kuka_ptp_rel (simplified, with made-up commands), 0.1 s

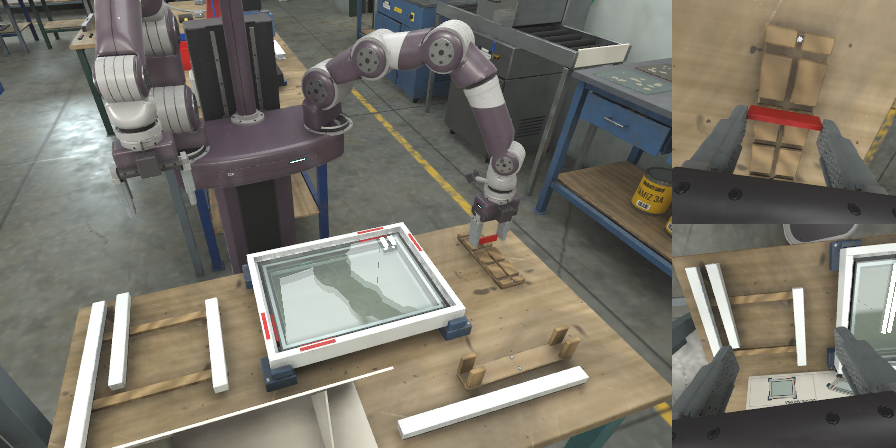R joints 12 -7 19 118 0 50 -12, 334 -244 310, 0 0 -100, 0 100 0, 94. L joints 38 56 9 84 0 30 -44, 426 473 61, 1 0 -100, 10 100 1, 69. Torso joints 773. Base. Camera 1036 -189 741, -73 30 -61, 39 92 -1

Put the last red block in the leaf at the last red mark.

L: PTP_REL {A1 -1.63, A2 -4.13, A3 0.92, A4 4.20, A5 -0.89, A6 -1.25, A7 -3.73}
L: GRIP(58.7)
